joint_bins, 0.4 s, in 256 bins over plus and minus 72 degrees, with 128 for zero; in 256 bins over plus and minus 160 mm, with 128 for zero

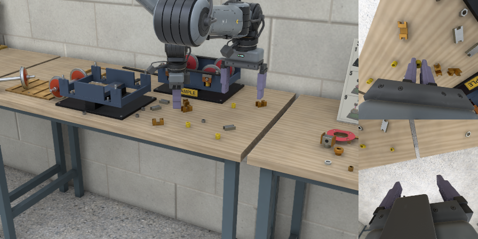R joints -50 0 -1 137 2 -87 -1, 160 -247 210, 0 0 -100, 0 -100 0, 94. L joints 56 13 -115 78 -50 -26 90, 335 60 57, 0 -1 -100, 89 46 0, 15. Torso joints 699. Base. Camera -992 -671 638, 81 44 -39, 48 -88 0

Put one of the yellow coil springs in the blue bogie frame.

128 128 128 129 128 128 128 255 143 147 126 147 125 134 114 31 126 128 128 128
